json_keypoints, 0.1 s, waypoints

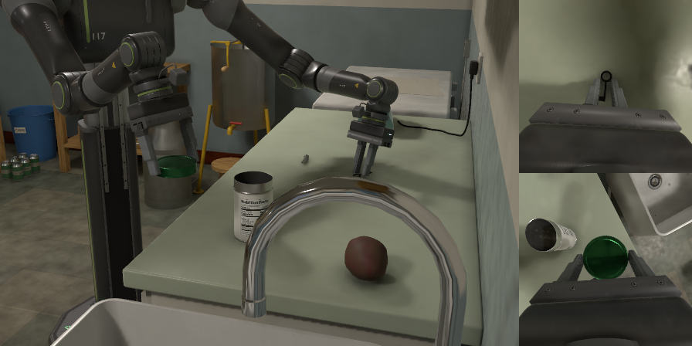R 700 -79 182, 32 12 -94, 35 -94 0, 84. L 511 501 15, 8 -29 -95, -97 -26 0, 20. Camera 1731 -451 549, -83 44 -34, 47 88 0
{"right": {"points": [661.6, -93.8, 294.7, 682.3, -30.5, 182.2, 718.2, -127.6, 181.9]}, "left": {"points": [501.8, 536.6, 129.0, 491.8, 496.2, 14.8, 530.2, 506.4, 14.7]}}

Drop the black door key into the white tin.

{"right": {"points": [661.4, -93.5, 295.3, 684.3, -36.6, 182.8, 715.5, -121.0, 182.5]}, "left": {"points": [500.6, 537.3, 128.2, 501.3, 499.0, 14.1, 520.6, 504.2, 14.2]}}
